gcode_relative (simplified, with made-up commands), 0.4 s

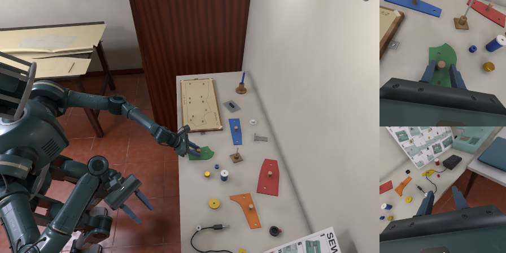R 511 -372 231, 60 -54 -59, -66 -75 1, 44. L 720 16 25, 73 -1 -68, -2 -100 0, 34. Base. Camera 660 -731 979, 3 69 -72, 99 -9 -5

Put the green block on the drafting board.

T2 G91 G1 X2.3 Y-0.1 Z-5.2 A0.1 B0.1 C0.0 S34.4
